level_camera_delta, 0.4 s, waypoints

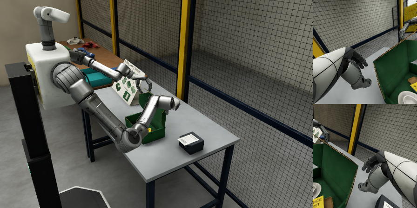R 99 837 1469, -10 90 43, 60 -29 75, 43, tips 14 21 134, 25 80 135, 6 80 135, -12 81 132. L -68 832 1738, 33 90 -29, -94 29 -19, 43, tips 14 -22 134, 25 -80 136, 7 -80 135, -11 -81 132. Base. Camera 1063, 1 48 88, 100 -2 0

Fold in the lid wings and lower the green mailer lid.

R500500500500500500501t500500500 L500505500500499500501t499501499i500501500m500500500r500500500 B500500500
